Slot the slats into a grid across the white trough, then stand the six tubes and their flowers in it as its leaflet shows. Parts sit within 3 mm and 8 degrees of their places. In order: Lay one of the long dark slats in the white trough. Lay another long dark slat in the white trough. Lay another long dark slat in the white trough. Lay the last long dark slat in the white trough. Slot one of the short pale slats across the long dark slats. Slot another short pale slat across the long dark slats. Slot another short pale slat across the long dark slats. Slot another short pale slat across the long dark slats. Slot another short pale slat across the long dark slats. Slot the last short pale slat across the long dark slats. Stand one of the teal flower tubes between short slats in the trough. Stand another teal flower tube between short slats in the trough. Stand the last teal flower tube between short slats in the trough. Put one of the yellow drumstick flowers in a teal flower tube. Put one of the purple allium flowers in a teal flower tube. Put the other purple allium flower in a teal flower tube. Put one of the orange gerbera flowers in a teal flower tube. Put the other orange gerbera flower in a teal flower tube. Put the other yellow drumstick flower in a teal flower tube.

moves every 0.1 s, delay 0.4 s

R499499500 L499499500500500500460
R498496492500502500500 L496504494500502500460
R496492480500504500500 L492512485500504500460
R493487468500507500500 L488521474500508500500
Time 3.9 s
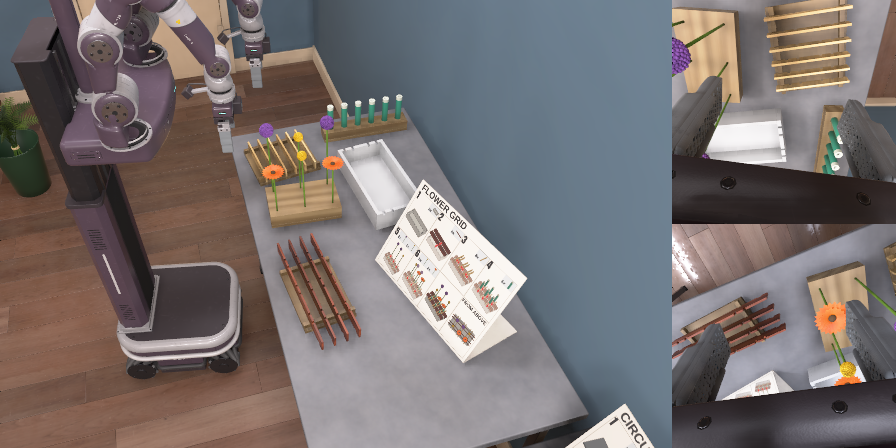C546 R421755577499600500493500600094e383640569 L436755654500600500493500600094e390646656

R492484458500510499500 L484527465500511500500
R492484455499513498500 L483531461500513499500
R492485459498516497500 L484533461499515499500
R492485463498518496500 L485533461499516500500
R492486464498518496500 L486533461499516500500
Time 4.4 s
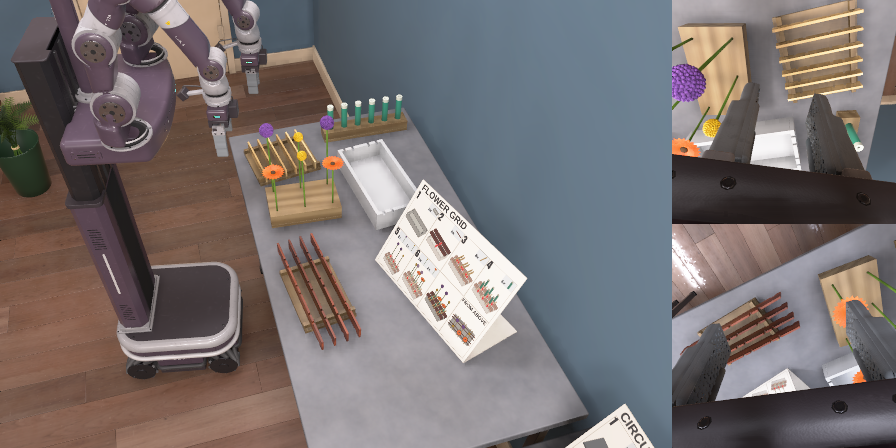C546 R420751567499600501501499600094e379639566 L433763645500600500502500600040e392648652

R491487464497518496500 L487533461499517500500
R490486464497518496500 L487534461499517500500
R489486463497518497500 L487534461499517499500
R487486463497518497500 L488534461498518499500
R486486463496518496500 L490534461498518500500
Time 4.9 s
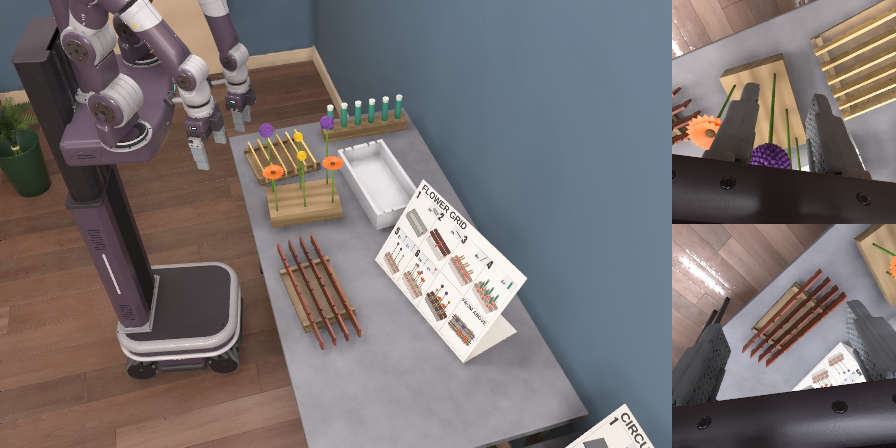C546 R416743545507600499532499595094e367636562 L425781623500600501531499595040e400659636

R484485463495518496500 L491535461499518500500
R481484463495518497500 L492535461499517500500
R479484464495518497500 L493535461499517500500
R477484464495518497500 L495535460498517500500
R474483465495518498500 L497536460498516500500
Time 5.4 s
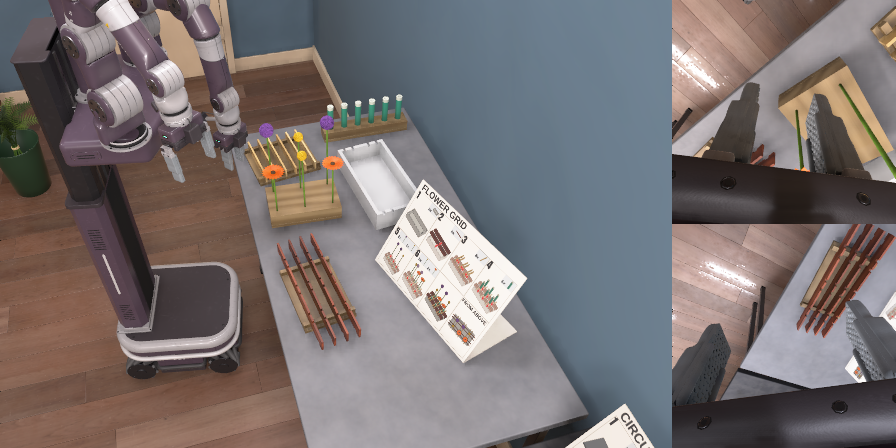C546 R409736525513599492562499579094e360635564 L419801601500600501561499580040e402676617

R471483466495519498500 L498536461499514499500
R468482467495519498500 L499535462499513499500
R465480468495518499500 L500529466498511500500
R463480470495518499500 L500522474498508500500
R466482474495515500500 L500513485499505499500
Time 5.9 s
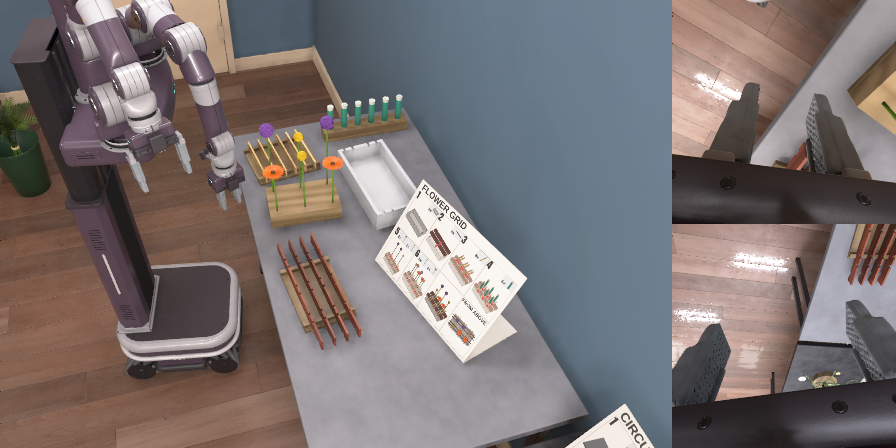C546 R397727505514597480584499554094e358635567 L416821579500600501582500557040e399697601

R473485480496512501500 L501505494
R483490489497508501500
R493495496 L500499501499500500500
hold
hold
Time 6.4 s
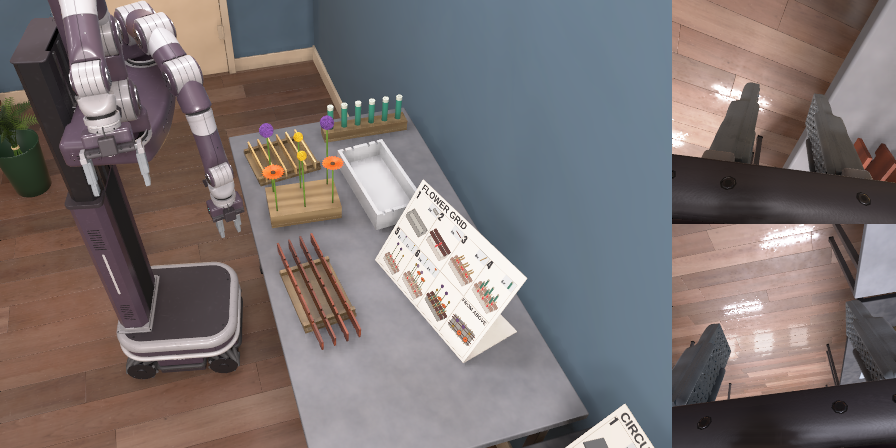C546 R378717488509594468597499524094e359635569 L416834565500600501590499544040e395717594

hold
hold
hold
R499498502
L500499501
hold
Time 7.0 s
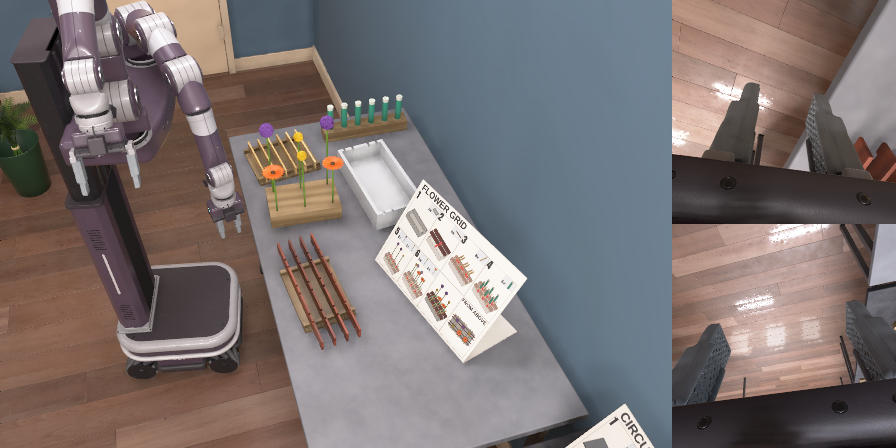C546 R376716487507594466598500521094e359635569 L416834565500600500590500544040e395716594

hold
B501499500
B505495499
B512488497
B521481495
B529473494
B535467492
